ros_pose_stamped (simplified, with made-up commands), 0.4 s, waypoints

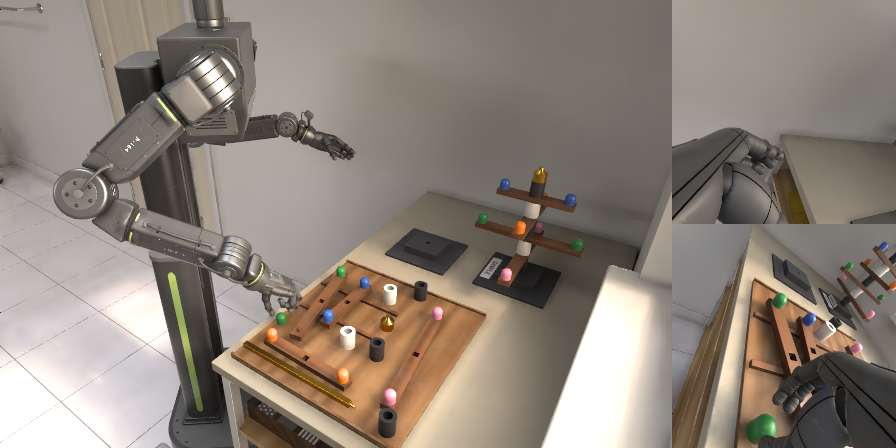R 182 -300 46, 0 1 -100, 94 35 0, 28, tips 13 19 104, 20 59 105, 5 60 105, -8 34 55, -18 33 50. L 369 259 201, 61 -61 -51, -63 -76 15, 81, tips 13 10 103, 18 -89 104, 3 -90 105, -11 -90 102, -24 -88 86. Base. Camera 257 -1151 742, 5 87 -49, 100 -6 -1
right_pose: {position: {x: 0.1825, y: -0.3000, z: 0.0459}, orientation: {x: -0.570, y: -0.822, z: -0.001, w: 0.003}}
right_gripper: {position: 0.0282}
right_thumb: {thumb_x: 0.0130, thumb_y: 0.0188, thumb_z: 0.1045}
right_index: {index_x: 0.0198, index_y: 0.0590, index_z: 0.1053}
right_middle: {middle_x: 0.0052, middle_y: 0.0602, middle_z: 0.1049}
right_ring: {ring_x: -0.0084, ring_y: 0.0338, ring_z: 0.0554}
right_little: {little_x: -0.0182, little_y: 0.0326, little_z: 0.0499}
left_pose: {position: {x: 0.3687, y: 0.2593, z: 0.2007}, orientation: {x: 0.828, y: -0.260, z: 0.440, w: 0.232}}
left_gripper: {position: 0.0806}
left_thumb: {thumb_x: 0.0127, thumb_y: 0.0103, thumb_z: 0.1033}
left_index: {index_x: 0.0177, index_y: -0.0891, index_z: 0.1042}
left_middle: {middle_x: 0.0033, middle_y: -0.0895, middle_z: 0.1052}
left_ring: {ring_x: -0.0105, ring_y: -0.0901, ring_z: 0.1021}
left_little: {little_x: -0.0236, little_y: -0.0879, little_z: 0.0857}
base: {forward: 0.0000, left: 0.0000, turn_left: 0.000}

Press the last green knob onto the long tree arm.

right_pose: {position: {x: 0.1830, y: -0.3004, z: 0.0287}, orientation: {x: -0.570, y: -0.822, z: -0.001, w: 0.003}}
right_gripper: {position: 0.0159}
right_thumb: {thumb_x: 0.0131, thumb_y: 0.0249, thumb_z: 0.1045}
right_index: {index_x: 0.0198, index_y: 0.0508, index_z: 0.1054}
right_middle: {middle_x: 0.0051, middle_y: 0.0536, middle_z: 0.1049}
right_ring: {ring_x: -0.0084, ring_y: 0.0339, ring_z: 0.0552}
right_little: {little_x: -0.0180, little_y: 0.0326, little_z: 0.0500}
left_pose: {position: {x: 0.3687, y: 0.2593, z: 0.2006}, orientation: {x: 0.828, y: -0.260, z: 0.439, w: 0.231}}
